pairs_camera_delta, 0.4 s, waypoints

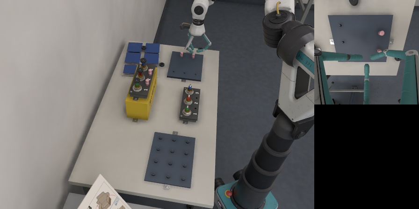R 208 -284 1605, -1 68 73, 64 -56 53, 24, tips 0 -19 167, 16 9 167, -16 10 167. Base. Camera 1063, 2 -67 -74

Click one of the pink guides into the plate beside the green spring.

position x=+8 y=-13 z=+63 rotation rx=+0.4 ry=-0.1 rz=+0.0 grip=-1 thumb thumb_x=+0 thumb_y=+0 thumb_z=+0 index index_x=+0 index_y=+0 index_z=+0 middle middle_x=+0 middle_y=+0 middle_z=+0
